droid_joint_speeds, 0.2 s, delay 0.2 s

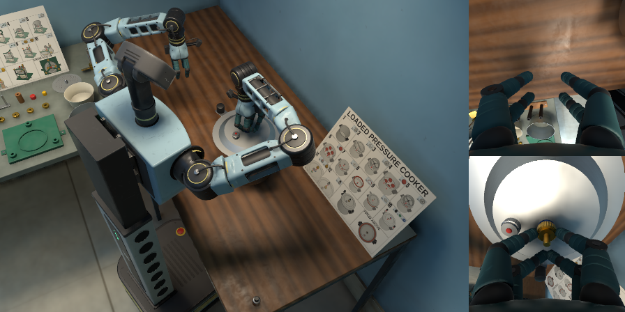R joints 110 33 -91 115 106 -100 74, 379 -95 221, 3 -15 -99, 99 14 1, 23, tips 18 -19 130, 19 19 130, -19 6 126, -19 -5 126. L joints 107 78 -85 125 -74 106 -64, 364 296 233, 0 0 -100, -41 -91 0, 39, tips 18 28 131, 19 -28 131, -19 -27 131, -19 27 131. Torso joints 650. Base. Camera -290 -797 1282, 40 47 -78, 76 -65 0

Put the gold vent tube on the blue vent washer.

[0.00, 0.05, 0.00, 0.03, 0.03, 0.06, 0.30, 0.93, 0.000, 0.000, 0.000, 0.000, 0.000, 0.000, 0.000, 0.005, 0.000, 0.000, 0.000, 0.000, 0.00, 0.00, 0.00, 0.00, 0.00, 0.00, 0.00, 0.65, 0.000, 0.000, 0.000, 0.000, 0.000, 0.000, 0.000, 0.000, 0.000, 0.000, 0.000, 0.000, 0.000, 0.000, 0.000, 0.00]
